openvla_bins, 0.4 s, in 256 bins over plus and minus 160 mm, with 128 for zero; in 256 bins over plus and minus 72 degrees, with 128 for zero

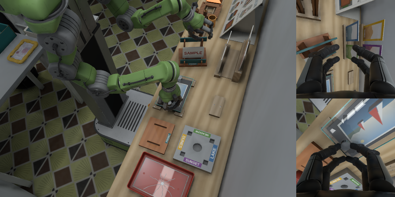R 108 31 1055, 14 53 84, 86 -48 16, 19, tips 18 -18 146, 18 17 146, -18 6 142, -18 -6 142. L 273 -307 1064, 65 32 69, 72 4 -70, 32, tips 19 24 147, 18 -24 147, -18 -24 146, -18 24 146. Base. Camera 986, -11 -50 -86

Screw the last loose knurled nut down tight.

116 129 129 138 173 207 8 128 127 129 128 129 129 128 129 129 128 127 129 128 128 128 128 128 128 65 128 128 128 128 128 128 128 128 128 128 128 128 128 128 128
